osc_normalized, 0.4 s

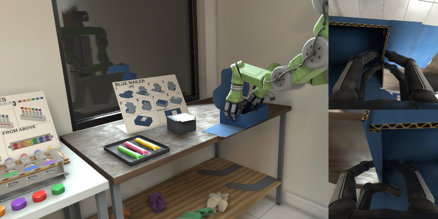R 614 -196 53, 50 5 -86, -7 100 2, 4, tips 18 -16 137, 18 4 139, -18 58 147, -18 23 95. L 575 38 52, 16 1 -99, -9 100 -1, 0, tips 17 5 145, 18 -8 144, -18 -7 144, -18 7 144. Base. Camera -193 1085 426, 77 -59 -24, -62 -78 -7

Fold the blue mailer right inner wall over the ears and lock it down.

[-0.001, 0.003, 0.009, 0.000, 0.000, 0.000, 1.00, 0.005, -0.035, 0.009, 0.000, 0.064, 0.034, 0.000, 0.000, 0.000, 0.000, -0.008, -0.003, 0.000, 0.000, 0.000, 0.000, 0.000, 0.000, 1.00, 0.000, 0.000, 0.000, 0.000, 0.000, 0.000, 0.000, 0.000, 0.000, 0.000, 0.000, 0.000, 0.000, 0.000, 0.000]
